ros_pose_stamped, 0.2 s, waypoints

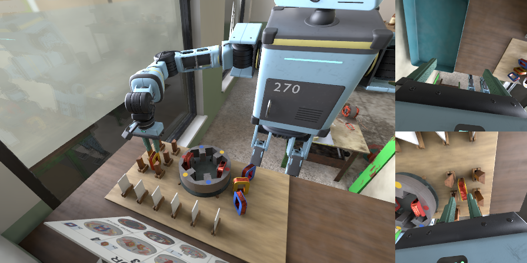R 439 -491 978, -1 1 -100, 11 -99 -1, 28. L 530 371 1229, 0 0 -100, 0 -100 0, 110. Base. Camera 840 -101 1474, -71 -33 -63, -39 92 -5
right_pose: {position: {x: 0.4390, y: -0.4915, z: 0.9784}, orientation: {x: -0.998, y: -0.056, z: 0.003, w: 0.003}}
right_gripper: {position: 0.0276}
left_pose: {position: {x: 0.5297, y: 0.3713, z: 1.2285}, orientation: {x: 1.000, y: -0.001, z: -0.001, w: 0.002}}
left_gripper: {position: 0.1100}
base: {forward: 0.0000, left: 0.0000, turn_left: 0.000}

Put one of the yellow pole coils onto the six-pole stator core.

right_pose: {position: {x: 0.4414, y: -0.4975, z: 0.9700}, orientation: {x: -0.998, y: -0.061, z: 0.002, w: -0.002}}
left_pose: {position: {x: 0.5297, y: 0.3714, z: 1.2285}, orientation: {x: 1.000, y: -0.001, z: -0.001, w: 0.002}}
